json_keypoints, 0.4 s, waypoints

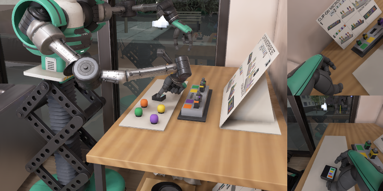R 485 -55 898, -58 14 -81, 23 97 0, 37, tips 15 11 124, 15 84 126, 6 44 74, -10 40 66, -21 39 60. L 514 256 1026, 0 0 -100, -98 17 0, 28, tips 15 -17 124, 15 -77 125, 7 -43 74, -10 -40 66, -22 -39 60. Base. Camera 742 -1196 1312, -27 90 -34, 96 28 -1
{"right": {"points": [554.1, -71.3, 995.2, 478.4, -82.4, 898.4, 491.7, -26.6, 898.6], "thumb": [15.4, 11.3, 124.2], "index": [15.1, 83.6, 125.6], "middle": [6.3, 43.6, 74.0], "ring": [-9.8, 40.0, 66.4], "little": [-20.8, 38.8, 59.8]}, "left": {"points": [513.4, 256.2, 1146.0, 489.9, 260.2, 1025.9, 537.7, 251.8, 1026.1], "thumb": [15.4, -16.8, 124.2], "index": [14.7, -77.2, 125.2], "middle": [6.5, -43.3, 74.3], "ring": [-9.7, -40.3, 66.0], "little": [-21.7, -38.6, 59.8]}, "base": [0.0, 0.0, 0.000]}

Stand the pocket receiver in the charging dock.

{"right": {"points": [554.5, -72.0, 980.4, 479.9, -79.2, 883.5, 491.6, -31.6, 883.4], "thumb": [15.4, 15.5, 124.2], "index": [15.2, 76.2, 125.6], "middle": [6.2, 43.6, 73.9], "ring": [-9.9, 40.8, 66.0], "little": [-21.4, 38.8, 59.2]}, "left": {"points": [513.4, 256.3, 1146.0, 490.1, 260.3, 1026.0, 537.6, 251.9, 1026.1], "thumb": [15.5, -16.9, 124.2], "index": [15.2, -76.8, 125.2], "middle": [6.5, -43.3, 74.4], "ring": [-9.7, -40.3, 66.1], "little": [-21.3, -38.6, 59.0]}}
